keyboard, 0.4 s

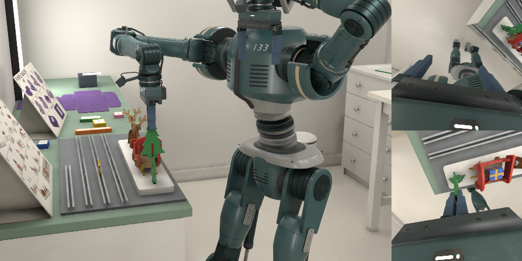R -136 408 1501, 0 100 0, -26 0 97, 5. L 160 189 1352, 0 100 0, -62 0 78, 110. Base. Camera 620, 0 27 96, 100 1 0

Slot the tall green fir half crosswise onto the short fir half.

R> f11 x5
